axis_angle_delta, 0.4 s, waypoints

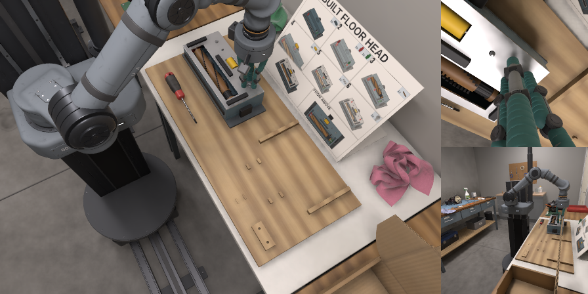R 159 496 103, -1 0 -100, 10 100 0, 18. Base. Camera 652 127 894, -39 22 -89, 49 87 0

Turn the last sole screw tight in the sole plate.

position: 0.0 0.0 -0.2; rotation: 0.00 0.00 1.00 55.9
base: 0.0 0.0 0.0
